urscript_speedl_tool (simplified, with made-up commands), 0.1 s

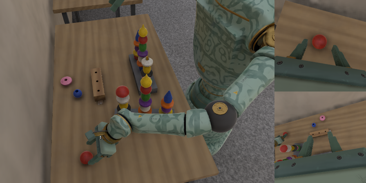R -91 429 760, -63 77 -13, -18 1 98, 41. L -173 766 328, -62 77 -14, -21 1 98, 68. Base. Camera 826, 0 78 62, 100 0 0

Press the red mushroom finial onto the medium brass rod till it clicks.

right: speedl(in_tool([0.000, 0.000, 0.000, 0.00, 0.00, 0.00]), a=5)
right: rq_move(160)
left: speedl(in_tool([-0.002, -0.001, 0.011, 0.00, 0.00, 0.00]), a=5)
left: rq_move(97)
set_base([0.000, 0.000, 0.00])
